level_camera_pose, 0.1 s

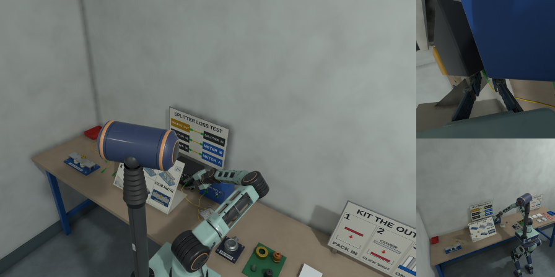R -32 1115 1262, -53 68 51, 54 73 -42, 26. Base. Camera 1977, 4 53 85, 100 -8 0
R492779565447568551554573458026 B500500500

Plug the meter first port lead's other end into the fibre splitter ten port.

R491778566453578541563562454026
